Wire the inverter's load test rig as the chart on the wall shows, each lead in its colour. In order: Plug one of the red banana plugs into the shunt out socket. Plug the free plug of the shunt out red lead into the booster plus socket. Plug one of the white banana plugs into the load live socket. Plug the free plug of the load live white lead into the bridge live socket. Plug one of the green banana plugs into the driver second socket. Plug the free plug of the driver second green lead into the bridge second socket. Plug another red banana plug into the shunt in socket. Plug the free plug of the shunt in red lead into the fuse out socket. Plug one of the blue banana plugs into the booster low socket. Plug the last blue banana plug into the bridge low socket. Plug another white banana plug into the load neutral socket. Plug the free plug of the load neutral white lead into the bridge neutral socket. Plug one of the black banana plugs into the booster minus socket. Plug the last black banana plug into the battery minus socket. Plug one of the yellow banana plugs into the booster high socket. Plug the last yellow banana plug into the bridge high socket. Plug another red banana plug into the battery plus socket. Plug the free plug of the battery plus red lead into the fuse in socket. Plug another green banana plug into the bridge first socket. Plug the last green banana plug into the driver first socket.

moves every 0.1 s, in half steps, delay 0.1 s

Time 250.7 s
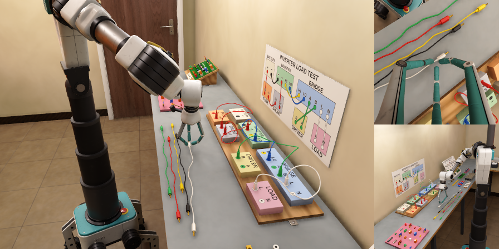C529 R504664516496595531581485557018t500484699i513507698m487507699e482551417

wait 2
R497504510
R496508517500498500500
R495516527e513516522
R496520530e514518524
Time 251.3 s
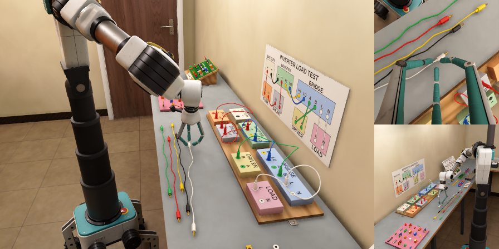C529 R504665517496595531581485557022t500482699i515508699m485509700e483552418

R495524527498498499500
R496522520
R495520512
R498516506
